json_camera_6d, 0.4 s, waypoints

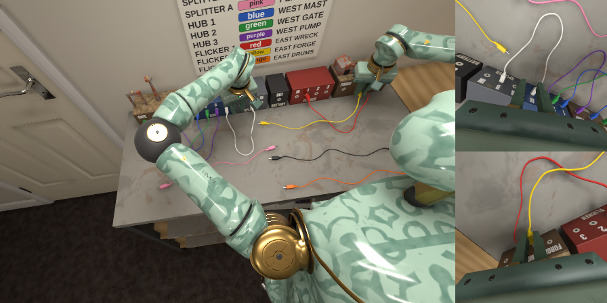R 474 -213 785, 11 38 92, -98 -9 15, 11. L 34 -149 765, 3 36 93, -92 37 -11, 22. Base. Camera 692, -9 -50 -86
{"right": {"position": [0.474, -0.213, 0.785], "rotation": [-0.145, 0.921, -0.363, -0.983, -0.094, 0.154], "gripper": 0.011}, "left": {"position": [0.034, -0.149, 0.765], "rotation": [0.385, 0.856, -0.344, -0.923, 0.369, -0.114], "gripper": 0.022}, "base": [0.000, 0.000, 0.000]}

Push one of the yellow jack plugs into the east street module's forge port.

{"right": {"position": [0.499, -0.220, 0.786], "rotation": [0.088, 0.918, -0.387, -0.992, 0.114, 0.045], "gripper": 0.000}, "left": {"position": [0.034, -0.149, 0.765], "rotation": [0.378, 0.859, -0.344, -0.925, 0.363, -0.110], "gripper": 0.022}, "base": [0.000, 0.000, 0.000]}
